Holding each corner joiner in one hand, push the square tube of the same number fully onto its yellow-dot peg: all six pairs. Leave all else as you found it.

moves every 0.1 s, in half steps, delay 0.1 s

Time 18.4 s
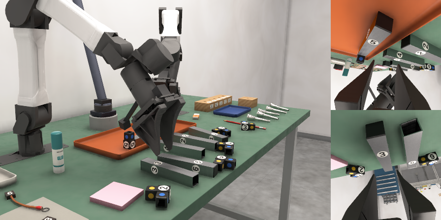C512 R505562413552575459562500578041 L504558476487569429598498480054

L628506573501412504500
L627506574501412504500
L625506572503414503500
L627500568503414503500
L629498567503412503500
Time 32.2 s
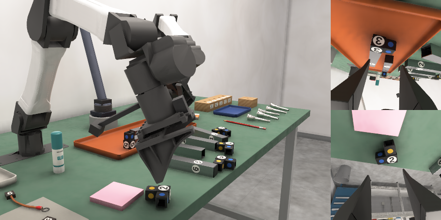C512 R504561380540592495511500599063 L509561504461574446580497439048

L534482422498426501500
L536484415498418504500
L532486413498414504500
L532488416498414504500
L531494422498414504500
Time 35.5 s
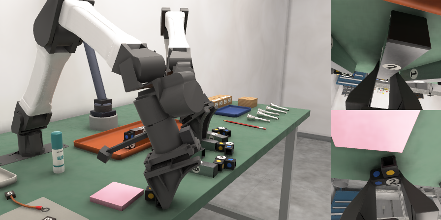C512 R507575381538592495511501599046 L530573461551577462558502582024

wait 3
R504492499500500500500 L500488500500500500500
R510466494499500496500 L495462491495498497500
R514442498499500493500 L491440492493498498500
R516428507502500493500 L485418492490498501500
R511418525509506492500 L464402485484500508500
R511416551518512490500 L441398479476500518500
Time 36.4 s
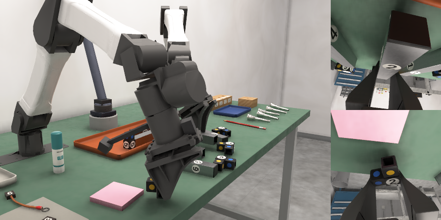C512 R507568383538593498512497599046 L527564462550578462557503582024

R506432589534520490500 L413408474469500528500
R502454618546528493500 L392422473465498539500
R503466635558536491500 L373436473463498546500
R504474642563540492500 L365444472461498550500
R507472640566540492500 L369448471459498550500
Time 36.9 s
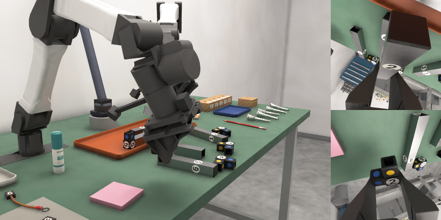C512 R508559405544588518531466589046 L506551457531578446551535579024

R509470639563540492500 L380454472460496549500
R504470630559536493500 L406464472469498541500
R500472612550528492500 L436476473479498531500
R497478583539520494500 L470480473484500518500
R498482557525512495500 L495484475489500509500
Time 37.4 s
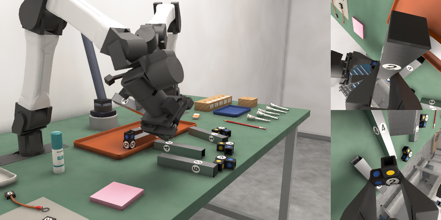C512 R509555433556572541550431552046 L485544451509570429533565568024

R498486533515506496500 L499492483
R500490518507502496500 L503498487
hold
hold
R503490510501496494500 L505490491495496504500
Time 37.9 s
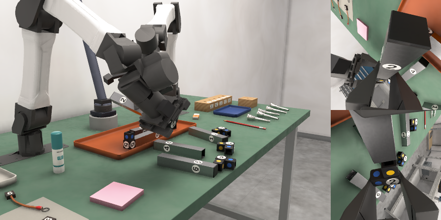C512 R509555437559568544552427544046 L485544449508569428533567567024

R506490513499494493500 L509490489
R506490513 L512492490497496503500
R506490510502496493500 L514492491
R506488510 L514492491497498500500
R509488514503498495500 L516492492497498497500
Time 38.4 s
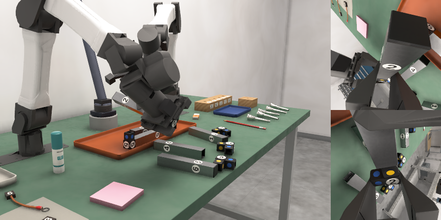C512 R510554439559567545550426545046 L487544449509569428531567568024

R505488519505498496500 L524492491496498495500
R501488523507496496500 L531492487496494495500
R493488526510494499500 L540492485495490494500
R485488536514492504500 L550490482494486490500
R484488537 L551490481
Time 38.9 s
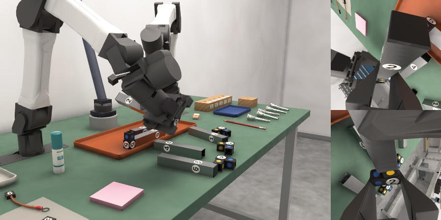C512 R511554440560566545549425545046 L490544448511569428532566568024

R484488537
hold
hold
R499492514505496496500 L529490488495490491500
R516494494494500490500 L516492494496494493500
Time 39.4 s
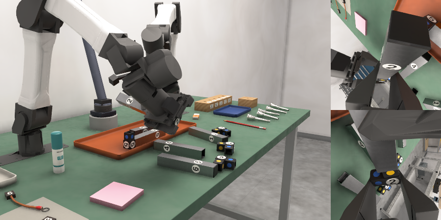C512 R512554440561566545548425545046 L490544448511569428533566568024

R519492495495498488500 L515494496496494493500
R508490504501496492500 L515492496496494493500
R496492514506494498500 L513492494
R488494520510494502500 L513492494496494498500
R479496525511492507500 L518490490495492497500
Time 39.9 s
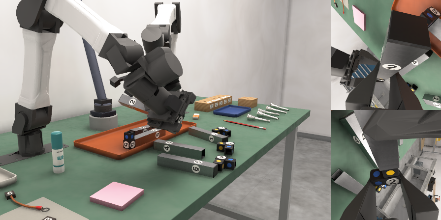C512 R514553439563563544544423547046 L493544448516568428533565569024

R476496530512490508500 L527488488493490495500
R479498528511492507500 L528488490493490495500
R479498528511492507500
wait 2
R458494553524488516500 L576484478492476484500
R436490579537482526500 L625478469488460473500
R414486600549478534500 L670466463482444463500
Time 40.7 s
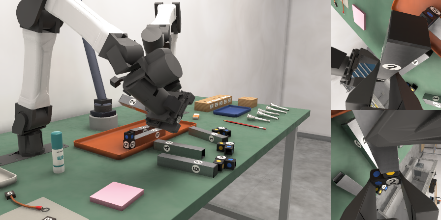C512 R512552441562563547545423545046 L494544448517568429532564569024

R393478618559474542500 L713454458477428454500
R374468636571470550500 L751448457475416448500
R357462653580468558500 L779444457475408442500
R354460656582466561500 L788444461473408442500
L781444466470410442500
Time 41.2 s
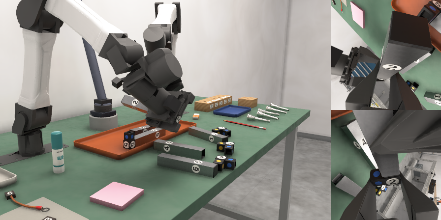C512 R512552442561562550544422545046 L498544447521568430533563571025

R353462651581470563500 L777440464468408443500
R359466646577472561500 L762440461468410446500
R397484607554478546500 L675456469478438464500
R445498559528488524500 L578474482486470483500
R488500510505500506500 L499488498496496501500
R523498471486508493500 L440496516503514513500
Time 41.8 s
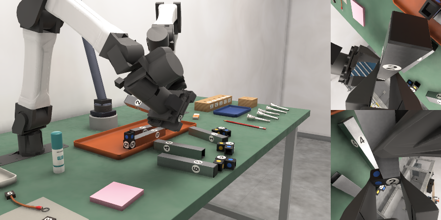C512 R513552441562562548543422545046 L498544447519568429533564570024

R527498464484510490500 L430500519506518516500
R526496465 L436500520
R527494470485508489500
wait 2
R517494489495504494500 L475500508502506506500
R508492504500500497500 L499498498501500502517
R507494505502500499500 L503498497500498500500
R507494502 L502498496
hold
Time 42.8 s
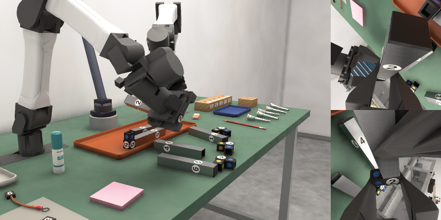C512 R514552441563562546544422545046 L496544447517568429533564569024

hold
hold
R507496499 L499494498
R504502486496502501500 L504482499
R503512469487504506500 L511468504498502501500
R496520451473502512500 L519458507496506498500
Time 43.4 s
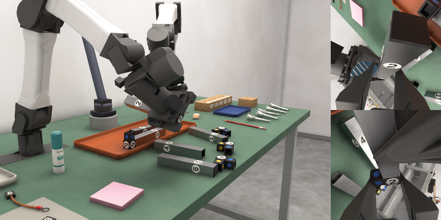C512 R514553439563564545544424547046 L497543447517569429533563570041

R488526432460500515500 L532454510495510494500
R478530417451496520500 L544466500496524485500
R473534408445494522500 L554486484496538477522
R472536407441492526500 L566504466495554465500
R471536409441490526500 L571518451492564460500
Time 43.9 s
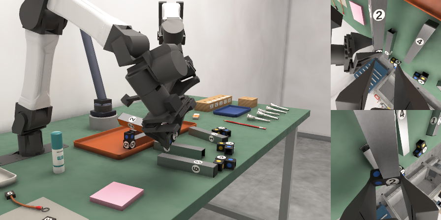C512 R509560423551584519552452571046 L506540447511567427552559562052

R472540417444490526500 L579532445494570455500
R475544430448490525500 L583540446496572454500
R483544442459492519500 L584546451498572454500
R491544458469494513500 L582548455498572454500
R495546475482496507500 L579546457500572456500
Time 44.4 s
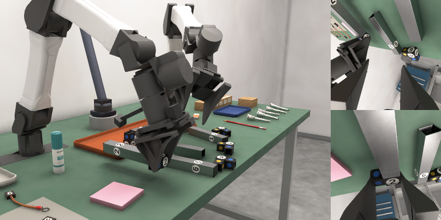C512 R503570405534593483552497585046 L525549435489564424595530511063

R499546490 L578546459498572457500
R500540497498498504500 L573542463498566460500
R502530499 L565540469497558466500
L549534477499542477500
R500516500 L533526486501528486500
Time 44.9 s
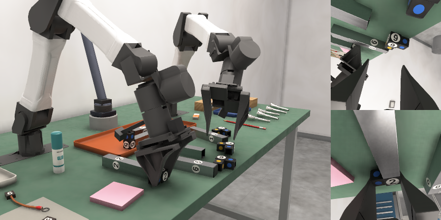C512 R503575403532592480552500586046 L539556427474567431594501465063

L518518493502514493500
hold
hold
hold
R502512499498498501515 L503506500
R503506500500500500500 L501506502
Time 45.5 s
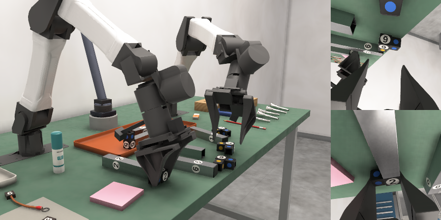C512 R503575403533592480552500586046 L541558426471569433590496457063

R506490498499500498500
R505470496497500497500
R504452499496500495500
R502436506
R502430514492500491500
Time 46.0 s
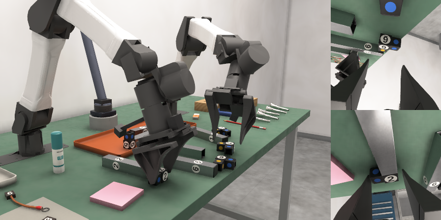C512 R503572404532593481551499586061 L541558426471569433590496457063

R506432532488500486500
R521444553484498477500
R529462572481498471480
R533482580483498467500
R530492577483498467500
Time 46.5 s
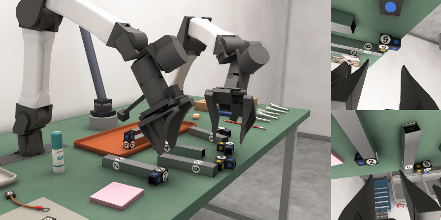C512 R508561416549582472549500587041 L541558426471569433590496457063

R522494557488500473500
R516490538491500479500
R511490522
hold
R500494503
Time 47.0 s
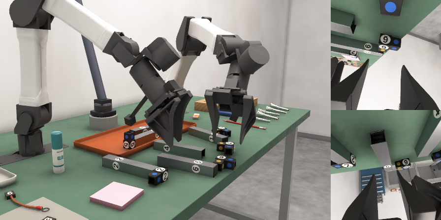C512 R512560425559574468548499588041 L542558426471569433590496457063

hold
R499498498 L500508500
R498512491498504501500 L494524499503502500500
R500530484498504504500 L490542498504504502500
R502550483 L492562496
R502566483 L492576494
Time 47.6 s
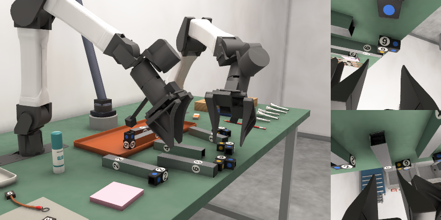C512 R512562424559574467549500587041 L541560425471569434590496457063

R499568490 L491578492506500501500
R500562497500498503500 L489572491
R502546499501498502500 L491556495
R500532500 L493542498
R499520498
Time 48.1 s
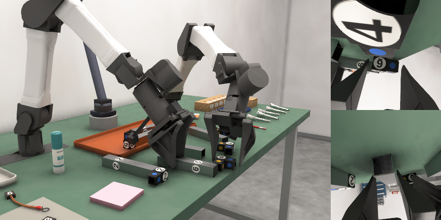C512 R513574423558574467549500587041 L540572423471570434590496456063

hold
hold
R494514499501498504460 L494522505504498502460
L493524504504498502460
L493524504504500502460
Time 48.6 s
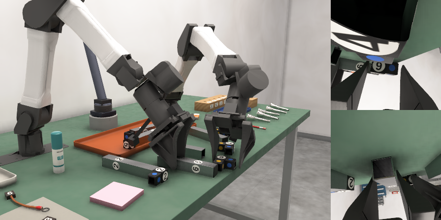C512 R513574423558574467549500587028 L540573423471569434590497457051

L494520505504500502460
L494520505504500502490
L491520505506500501490
L491520505506500501490
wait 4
R506488495500500497500 L500488503500500500500
R515466493499500493500 L504458505496500501500
R516444492498500491500 L502444514498498504500
R518424493499500490500 L499430527499494508500
R522408498508502485500 L505410540493486516500
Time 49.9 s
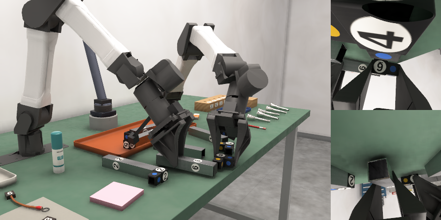C512 R513572422558575467549500587025 L540571425470570435591499458046

R524406501519504482500 L509396555485478523500
R529414507532504479500 L505404581484468537500
R533426514545506476500 L493422604483460548500
R539442519558506473500 L481438620485456560500
R543454524565506472500 L471442621486454564500
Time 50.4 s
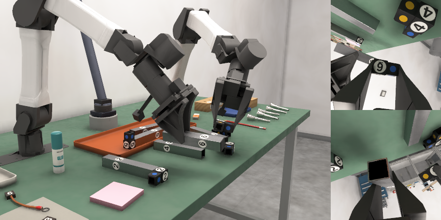C512 R518557424566573483550474582025 L541552442471556422596521479046

R541462528568508472500 L466444612486454564500
R544470534569508474500 L464446603484452565500
R545470535568508472500 L465452589483450564500
R546472540568506472500 L466460575484448562500
R545476554569504474500 L458466553484450562500
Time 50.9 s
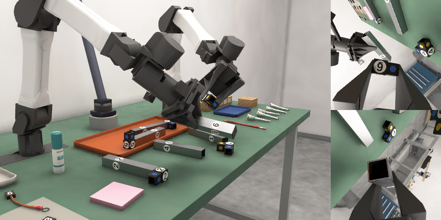C512 R527549432580558515544426552025 L534541466482534408574566510046

R545478567566502476500 L450472534484450562500
R540480563565502477500 L446474516483450564500
R537482563559502477500 L442478502483452564500
R532484560555504478500 L442484483483452564500
R525486555549504480500 L445490468485454560500
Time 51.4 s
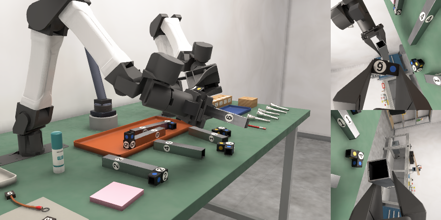C512 R537544445590529533528404506024 L522537471508521403524594523046

R508486548541502484500 L444484458481460552500
R495484541531500487500 L449478457481466542500
R484476531518500490500 L457484468484476531500
R484472521508500491500 L468488480490484522500
R487476513502500493500
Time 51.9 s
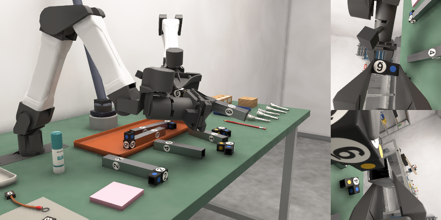C512 R538541454592511537519404481025 L511536463529518406484598514046

hold
hold
hold
R496474508497496490500 L501482492493498504500
R494476515495492488500 L505484493494496505500
R491476520495490488500 L506484495494494505500
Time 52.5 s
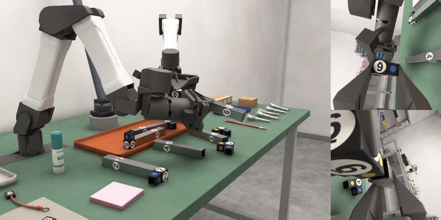C512 R537541455592511538519404481025 L510536463531519407480597513046

R491474520495490488500 L505484496494494502500
R493476519498492488500 L507486496494494499500
R494474518499492490500 L505486496496496498500
R491472520499490490500 L509488498497494497500
R488472526501488492500 L517492499499490496500
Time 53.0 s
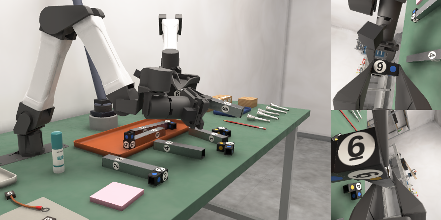C512 R536540458590509542518403483025 L511536463534518408479597512046

R483470535501482489500 L527496501501486494500
R476468543501478489500 L534498503501482494500
R475468545 L534498503
R475470545501478489500 L534498503500480497500
hold
R476470543 L534498503500482497500
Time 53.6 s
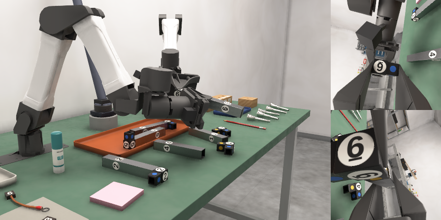C512 R536540458590509542517403482024 L512536463535518408481597512046

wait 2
R494476518499492490500 L521498501500490497500
R510480497499504493500 L513496500499496498500
R513480494499506493500
L514496501
R499476511499492490500 L514498501500494497500
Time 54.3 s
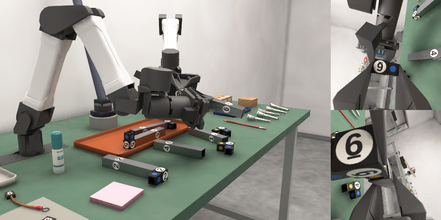C512 R537540457592509539517403482024 L513536463536518409481597512046

R490474522501486489500 L520498502500492497500
R483472530501480489500 L527502504502488499500
R480470538501476489500 L536504506503484497500
R478472539501474489500 L536506506503482497500
R478472539 L536506506
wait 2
R489478525501486492500 L514502504500494500500
R499484511501492494500 L496498501498502501500
L492496499498504504500
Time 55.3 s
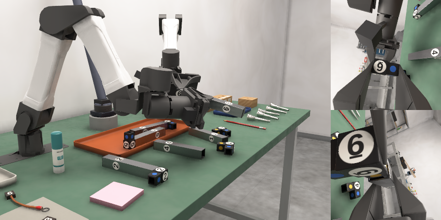C512 R537540457591509540517403482024 L513536463536518409482598512046

R496482514 L497498500
R493480519501488492500 L510500502500496500500
R488476523501484492500 L518500503502492496500
R485474528499482490500 L527502504503486495500
R478474536501476489500 L535506507503482495500
R478474536 L536506506
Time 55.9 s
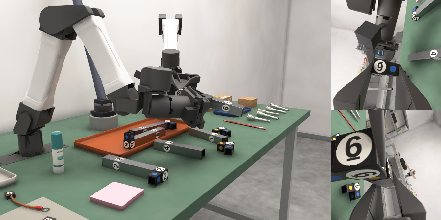C512 R536539458591508542517403483024 L513536463535518408482597512046

R478474536
L536506506
R478476536501476492500
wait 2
R493484514501490494500 L521500503502490499500
R505490496500502497500 L511496501499496498500
R506490492500504497500 L510496499
R503490500500500497500 L513496500
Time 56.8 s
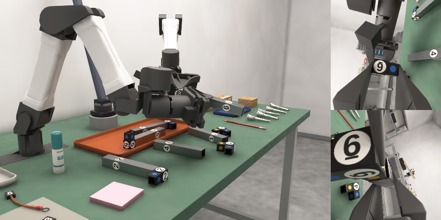C512 R537539456591508540516403483024 L512536463535518408482598512046

R496484511501492494500 L518498500500494497500
R491480518501488494500 L521500501500492497500
R486478527501482492500 L529502504502488496500
R481476534501478492500 L538504505502484496500
R480476535501476492500 L539504506503482497500
hold
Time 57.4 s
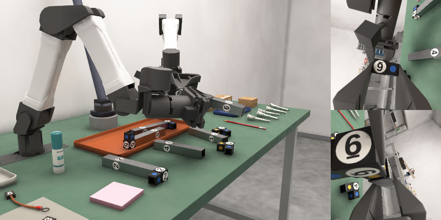C512 R537539457591508541516403483024 L513536463536518408482598513046

R480478535
hold
R482480531501480492500 L535506505503484497500
R493482516499490493500 L518502503502492499500
R503484500501498494500 L501496502500498500500
R509490492501500494500 L498496501498500501500
R512494490499500496500
R515496490
R515494490
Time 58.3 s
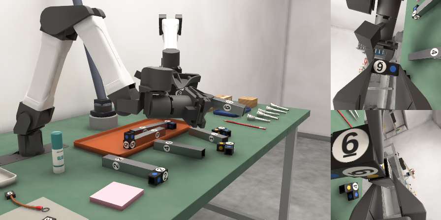C512 R538539456591507540516403482024 L513536463535518408482598513046

hold
R509494495
hold
hold
R505494496
